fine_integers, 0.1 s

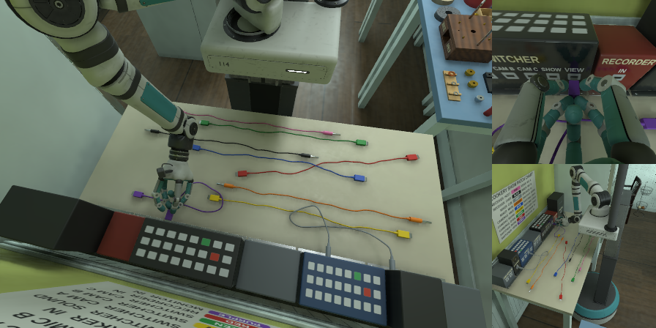R 495 -185 61, 89 -1 -46, -37 -61 -70, 23, tips 0 -28 146, 27 -9 147, 4 8 144, 12 -17 93, -9 -1 144. Base. Camera 598 126 735, -39 -15 -91, -21 97 -7
49479,-18491,6112,-21151,10495,-12898,2258,0,-2809,14637,2734,-923,14665,375,814,14413,1208,-1696,9325,-894,-105,14412,0,0,0

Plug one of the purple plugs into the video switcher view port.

50089,-18523,6231,-21150,10506,-12906,2109,0,-2800,14675,2738,-908,14587,-674,-67,13512,1215,-1698,9297,322,652,13512,1,1,0
